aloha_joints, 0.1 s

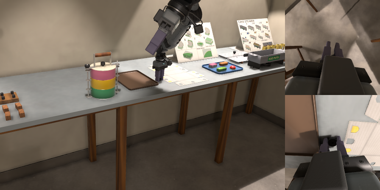R joints -12 -5 83 60 -18 -52 -1, -15 -522 815, 0 -1 -100, -92 -39 0, 26. L joints 73 64 -97 136 -62 -52 115, 411 246 1239, 56 0 -83, -47 -83 -32, 14. Torso joints 751. Base. Camera 777 1030 1469, -37 -84 -41, -92 38 4
[1.274, 1.118, -1.684, 2.374, -1.079, -0.908, 2.006, 0.15, -0.204, -0.081, 1.454, 1.045, -0.317, -0.909, -0.024, 0.28, 0.751, 0.000, 0.000, 0.000]

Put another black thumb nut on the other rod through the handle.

[1.274, 1.118, -1.684, 2.374, -1.079, -0.908, 2.006, 0.15, -0.206, -0.104, 1.463, 1.106, -0.334, -0.947, -0.013, 0.00, 0.751, 0.000, 0.000, 0.000]
